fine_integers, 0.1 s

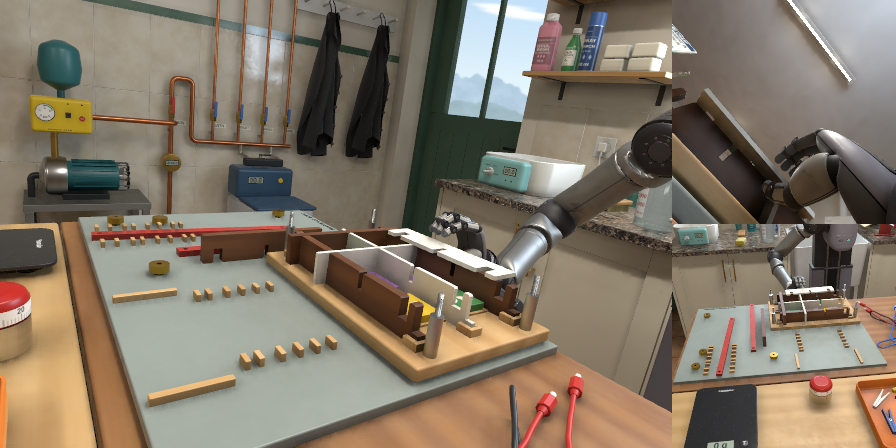R 467 -272 77, 100 3 0, 0 0 100, 24, tips 13 21 104, 17 58 105, 4 58 106, -10 58 102. Base. Camera 978 177 261, -55 -80 -25, -83 54 12
46664,-27239,7724,11968,12302,12291,2417,1251,2102,10439,1742,5784,10547,353,5773,10560,-1038,5784,10228,0,0,0

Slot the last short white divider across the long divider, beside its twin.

47586,-27214,7730,11983,12313,12281,2375,1272,2132,10455,1738,5804,10575,355,5770,10563,-1040,5781,10232,17,-14,-1
